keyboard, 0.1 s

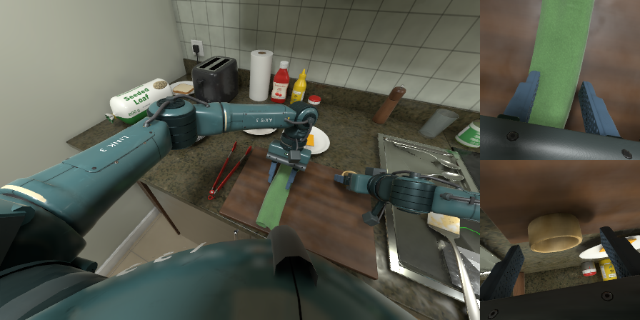R 361 443 324, 11 72 69, -99 0 16, 88. L 123 437 314, -15 95 -29, -89 -1 45, 46. Base. Camera 496, 0 73 68, 100 0 0

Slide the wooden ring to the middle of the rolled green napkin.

R> d2 f5 w4 L> f8
